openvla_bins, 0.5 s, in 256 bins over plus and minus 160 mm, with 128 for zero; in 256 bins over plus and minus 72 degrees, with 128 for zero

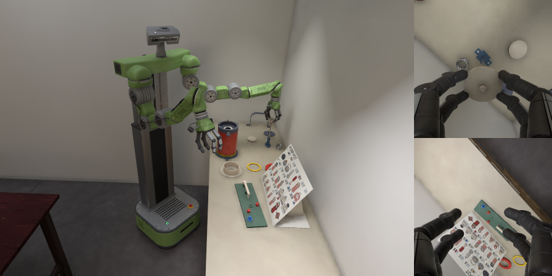R 19 51 1248, 27 94 21, -64 2 77, 64, tips 19 -40 146, 18 40 146, -18 40 146, -18 -40 146. L 490 -143 2009, -2 87 49, -69 -37 62, 44, tips 19 30 146, 18 -31 147, -18 -30 146, -18 30 146. Base. Camera 1086, 2 -87 -49

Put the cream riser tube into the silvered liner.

128 128 128 128 128 128 130 128 128 128 128 128 128 128 128 128 128 128 128 122 75 133 128 128 128 60 128 128 128 128 128 128 128 128 128 128 128 128 128 128 128
